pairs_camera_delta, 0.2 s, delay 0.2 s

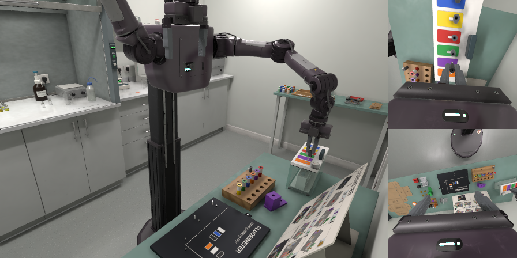R -21 -209 647, -2 92 38, 74 -25 63, 110. L 498 89 1000, -2 92 38, 80 24 -55, 12. Base. Camera 639, 2 -92 -38

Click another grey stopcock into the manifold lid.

R: position x=+0 y=+0 z=+0 rotation rx=+0.0 ry=+0.0 rz=-0.1 | L: position x=-1 y=+2 z=+1 rotation rx=+0.0 ry=+0.0 rz=-0.1 grip=-5 | base forward=+0 left=+0 turn_left=+0.0
